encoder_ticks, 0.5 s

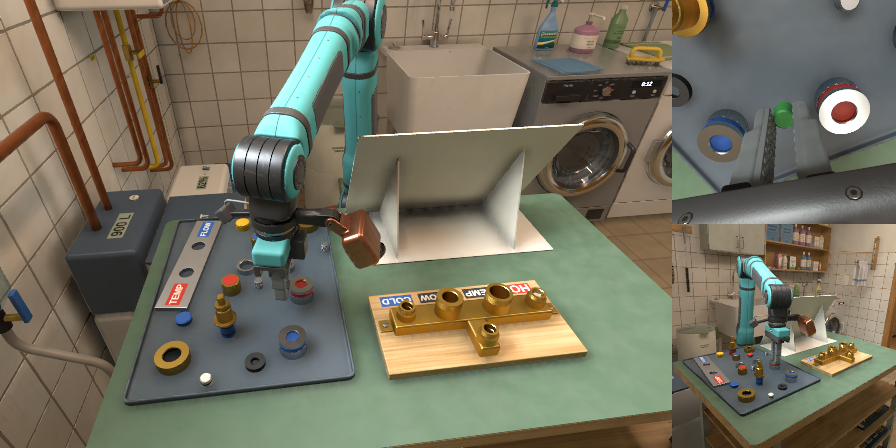R joints 22 8 97 0 75 -98, 685 -252 900, 0 0 -100, -97 23 0, 15. Base. Camera 1201 -222 1392, -81 10 -58, 12 99 0
2298,2139,3149,2048,2900,928,15,0,0,2048

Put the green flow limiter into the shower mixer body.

2173,2146,3110,2049,2932,1051,11,0,0,2048
